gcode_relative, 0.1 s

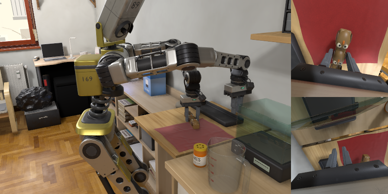R 574 -157 142, -1 0 -100, -92 -39 1, 18. L 408 -32 56, 0 0 -100, -99 -11 0, 41. Base. Camera 175 -1191 568, 1 95 -32, 100 -2 -4

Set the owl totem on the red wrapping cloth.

T2 G91 G1 X4.2 Y-8.5 Z-0.5 A-0.4 B0.2 C3.9 S31.4
